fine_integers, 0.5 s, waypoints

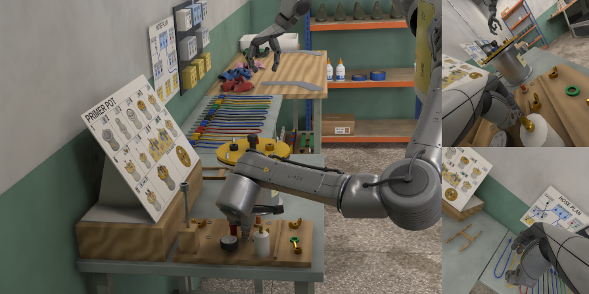R 562 -372 302, 0 0 -100, 100 1 0, 44, tips 14 20 134, 26 81 135, 7 81 136, -11 44 71. L 556 273 31, 5 -25 -97, -18 95 -26, 0, tips 18 -48 132, 18 -57 136, 6 -48 72, -11 -45 64. Base. Camera 365 1463 687, 18 -92 -34, -98 -17 -6
56215,-37162,30203,22031,22356,63,4448,1362,2042,13410,2567,8112,13517,657,8109,13559,-1077,4381,7085,55629,27305,3145,-2884,30708,-4023,0,1826,-4765,13193,1802,-5746,13604,646,-4776,7206,-1077,-4516,6359,0,0,0

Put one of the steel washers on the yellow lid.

56249,-37130,30230,22026,22349,45,4455,1379,2061,13408,2560,8139,13509,655,8115,13555,-1077,4371,7061,55522,29666,2640,-2901,30739,-3997,0,1884,-4845,13065,2031,-4945,13295,666,-4778,7090,-1079,-4491,6342,-1,4,0
